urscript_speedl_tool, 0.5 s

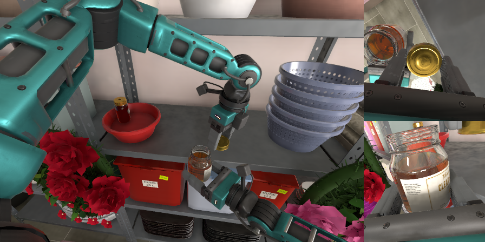R 43 400 335, -71 1 70, 70 0 71, 72. L 112 317 371, -9 99 10, 74 -1 67, 58. Camera 1356, 0 56 83, 100 0 0

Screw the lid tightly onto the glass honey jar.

speedl(in_tool([0.000, 0.000, 0.000, 0.00, 0.00, 0.00]), a=5) # right
rq_move(87) # right
speedl(in_tool([0.019, -0.097, -0.047, 0.07, 0.00, -0.51]), a=5) # left
rq_move(111) # left
